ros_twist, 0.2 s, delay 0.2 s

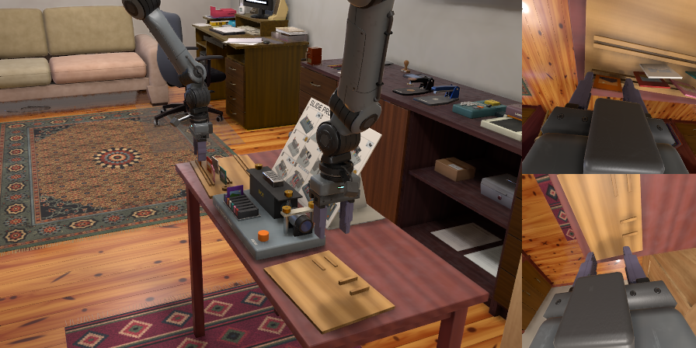R 129 -421 172, 0 0 -100, 99 -17 0, 50. L 228 418 52, 0 0 -100, -24 -97 0, 56. Base. Camera -540 -1175 718, 50 77 -39, 84 -54 1

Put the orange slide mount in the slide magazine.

right_twist: {linear: {x: 0.000, y: 0.000, z: 0.000}, angular: {x: 0.00, y: 0.00, z: 0.00}}
right_gripper: {position: 0.050}
left_twist: {linear: {x: 0.000, y: 0.000, z: 0.000}, angular: {x: 0.00, y: 0.00, z: 0.00}}
left_gripper: {position: 0.050}
cmd_vel: {linear: {x: 0.000, y: 0.000}, angular: {z: 0.00}}
